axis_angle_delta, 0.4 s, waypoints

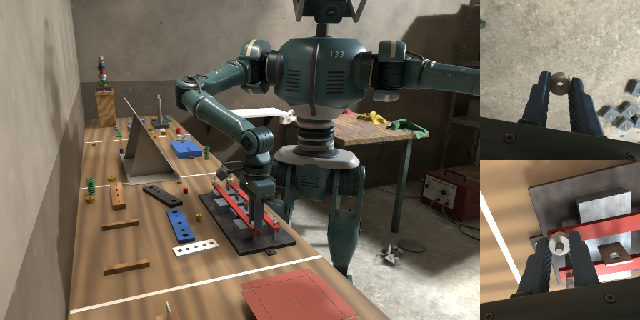R 490 -64 923, 0 0 -100, -75 -66 0, 20. L 441 610 936, 0 0 -100, -81 58 0, 20. Base. Camera 1280 181 1344, -90 -33 -30, -35 94 1

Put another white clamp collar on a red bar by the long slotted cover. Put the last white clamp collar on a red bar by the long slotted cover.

right position: 0.0 0.0 -0.6; gripper: 0.0
left position: 0.0 0.0 0.0; gripper: 0.0
